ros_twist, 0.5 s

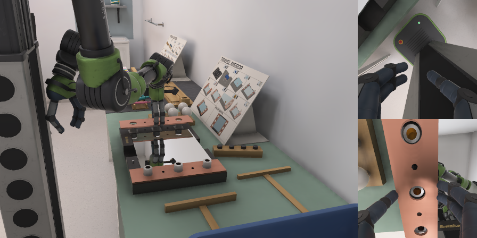R 312 179 73, 1 0 -100, 0 -100 0, 64, tips 0 -41 145, 12 40 147, -12 40 147. L 7 2 151, 4 0 -100, -75 -66 -3, 33, tips 0 25 145, 12 -24 147, -12 -24 146. Base. Camera 90 -871 505, 27 89 -37, 96 -28 3

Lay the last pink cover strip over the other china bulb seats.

right_twist: {linear: {x: 0.001, y: 0.001, z: -0.022}, angular: {x: 0.00, y: 0.00, z: 0.00}}
right_gripper: {position: 0.050}
right_thumb: {thumb_x: 0.000, thumb_y: 0.000, thumb_z: 0.000}
right_index: {index_x: 0.000, index_y: 0.000, index_z: 0.000}
right_middle: {middle_x: 0.000, middle_y: 0.000, middle_z: 0.000}
left_twist: {linear: {x: 0.000, y: 0.000, z: 0.000}, angular: {x: 0.00, y: 0.00, z: 0.00}}
left_gripper: {position: 0.032}
left_thumb: {thumb_x: 0.000, thumb_y: 0.000, thumb_z: 0.000}
left_index: {index_x: 0.000, index_y: 0.000, index_z: 0.000}
left_middle: {middle_x: 0.000, middle_y: 0.000, middle_z: 0.000}
cmd_vel: {linear: {x: 0.000, y: 0.000}, angular: {z: 0.000}}
